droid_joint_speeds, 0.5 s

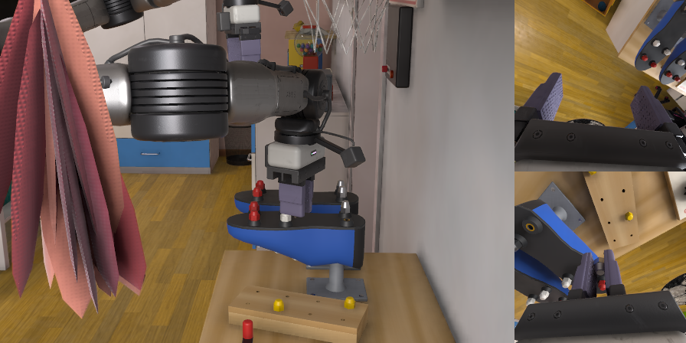R joints 94 24 -101 86 95 -81 -80, 573 -92 176, -1 0 -100, -62 -78 0, 14. L joints 111 50 -95 94 104 -97 -129, 544 297 362, 5 -3 -100, 13 -99 4, 94. Torso joints 238. Camera 375 -1044 500, 14 95 -27, 99 -15 -1

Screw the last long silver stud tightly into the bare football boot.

[-0.10, -0.44, 0.12, -0.96, 0.00, -0.12, -2.22, 1.00, 0.00, 0.00, 0.00, 0.00, 0.01, -0.01, 0.00, 0.00, -0.004]
